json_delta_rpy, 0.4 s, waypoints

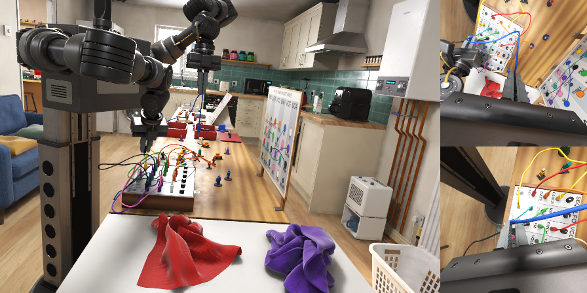R 292 -46 945, -38 32 -87, 64 77 0, 9. L 433 65 1155, 6 -7 -100, 77 64 0, 3. Base. Camera 908 -865 1215, -37 90 -23, 91 40 10

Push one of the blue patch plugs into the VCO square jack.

{"right": {"position": {"x": -0.7, "y": 0.2, "z": -5.1}, "rotation": {"roll": -0.1, "pitch": 0.1, "yaw": 0.4}, "grip": 0.00}, "left": {"position": {"x": 0.3, "y": 0.0, "z": -4.2}, "rotation": {"roll": -0.3, "pitch": -0.3, "yaw": -0.1}, "grip": 0.00}, "base": {"forward": 0.3, "left": 0.0, "turn_left": 0.0}}
